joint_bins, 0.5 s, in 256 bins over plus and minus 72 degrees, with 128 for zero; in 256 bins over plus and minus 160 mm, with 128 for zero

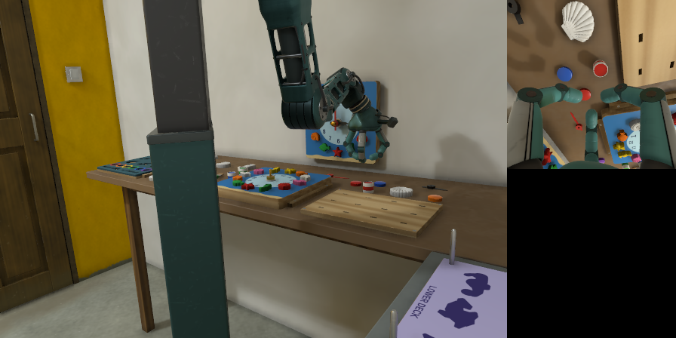R joints -52 12 97 -31 -83 -130, 375 285 86, 0 0 -100, -100 2 0, 30, tips 0 -24 136, 20 12 137, -20 12 136. Torso joints 757. Base. Camera -71 -733 325, 11 97 -22, 99 -13 -6

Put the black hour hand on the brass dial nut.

154 147 99 135 145 118 53 128 128 128 128 128 128 128 128 128 128 128 128 128
